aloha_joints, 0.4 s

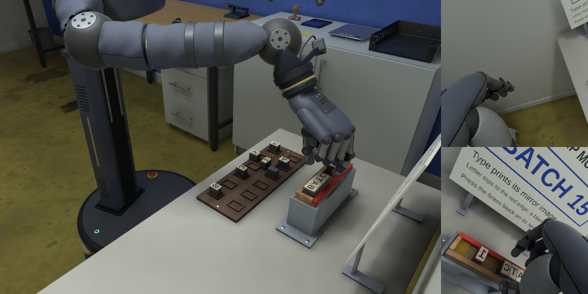R joints 61 40 -56 67 40 -65 44, 707 -358 116, 0 0 -100, 94 -33 0, 21, tips 14 22 124, 15 72 125, 6 44 68, -10 40 61, -22 41 54. L joints 88 18 -71 102 54 -101 74, 545 4 315, 0 0 -100, -100 0 0, 96, tips 15 12 123, 21 -106 124, 4 -106 125, -13 -107 122, -28 -104 102. Torso joints 720. Base. Camera 748 -896 481, -34 77 -54, 91 40 0
[1.534, 0.317, -1.248, 1.783, 0.949, -1.758, 1.299, 1.00, 0.015, 0.012, 0.123, 0.021, -0.106, 0.124, 0.004, -0.106, 0.125, -0.013, -0.107, 0.122, -0.028, -0.104, 0.102, 1.057, 0.701, -0.978, 1.174, 0.690, -1.137, 0.765, 0.21, 0.014, 0.022, 0.124, 0.015, 0.072, 0.125, 0.006, 0.044, 0.068, -0.010, 0.040, 0.061, -0.022, 0.041, 0.054, 0.720, 0.000, 0.000, 0.000]

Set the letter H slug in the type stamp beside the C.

[1.531, 0.318, -1.249, 1.784, 0.947, -1.756, 1.299, 1.00, 0.015, 0.012, 0.123, 0.021, -0.106, 0.124, 0.004, -0.106, 0.125, -0.013, -0.107, 0.122, -0.028, -0.104, 0.102, 1.025, 0.808, -0.992, 1.330, 0.876, -1.051, 0.505, 0.22, 0.015, 0.022, 0.124, 0.015, 0.073, 0.125, 0.006, 0.044, 0.074, -0.010, 0.040, 0.064, -0.022, 0.040, 0.059, 0.721, 0.000, 0.000, 0.000]
